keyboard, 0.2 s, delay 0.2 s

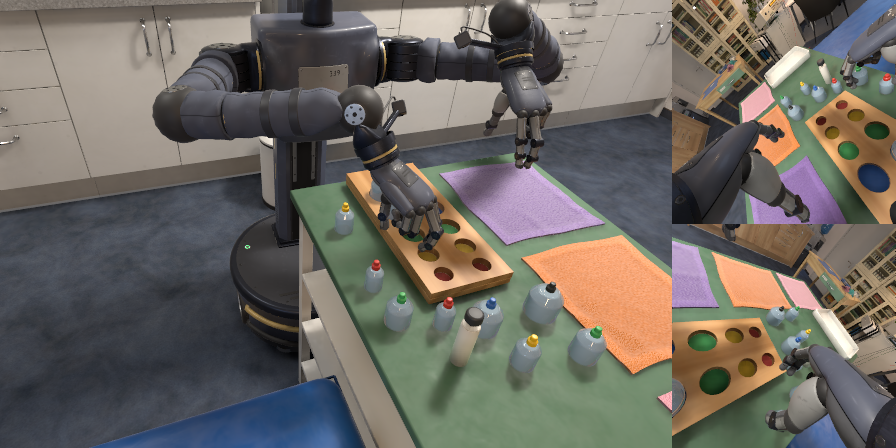R 144 498 602, -1 100 1, 83 1 -56, 61, tips 15 9 124, 24 85 125, 6 85 125, -10 40 66, -21 39 59. L 338 411 762, 0 100 0, -30 0 95, 96, tips 15 12 123, 23 -106 124, 6 -106 125, -10 -40 66, -21 -39 60. Base. Camera 600, 3 63 78, 100 -5 0

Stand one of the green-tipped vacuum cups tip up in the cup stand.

R> a3 f3 s35 e2 x1
